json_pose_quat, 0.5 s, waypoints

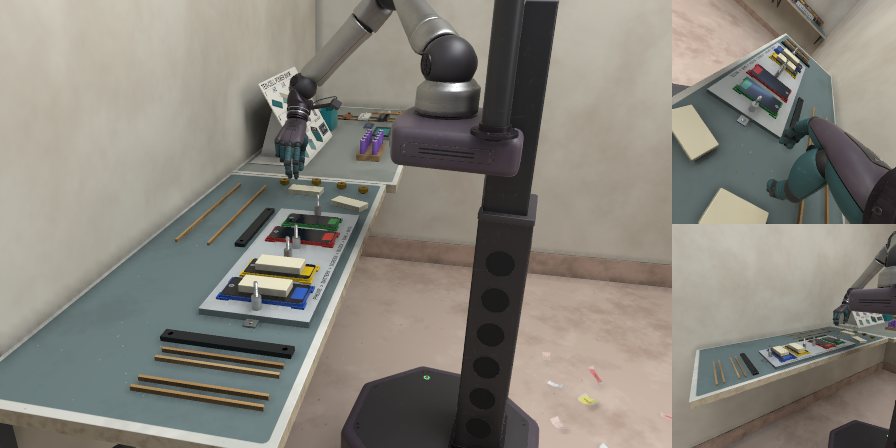R 467 -116 93, 0 1 -100, -10 99 1, 56, tips 15 11 124, 24 82 126, 6 82 125, -10 40 66, -21 39 59. Base. Camera -136 1280 573, 30 -87 -39, -94 -33 1
{"arm": {"position": [0.467, -0.116, 0.093], "rotation": [0.001, 0.050, -0.999, -0.006], "gripper": 0.056, "thumb": [0.015, 0.011, 0.124], "index": [0.024, 0.082, 0.126], "middle": [0.006, 0.082, 0.125], "ring": [-0.010, 0.040, 0.066], "little": [-0.021, 0.039, 0.059]}, "base": [0.000, 0.000, 0.000]}

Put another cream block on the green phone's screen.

{"arm": {"position": [0.489, -0.195, 0.046], "rotation": [0.001, 0.046, -0.999, -0.002], "gripper": 0.057, "index": [0.024, 0.083, 0.126], "middle": [0.006, 0.083, 0.125], "ring": [-0.010, 0.040, 0.065]}, "base": [0.000, -0.001, 0.000]}
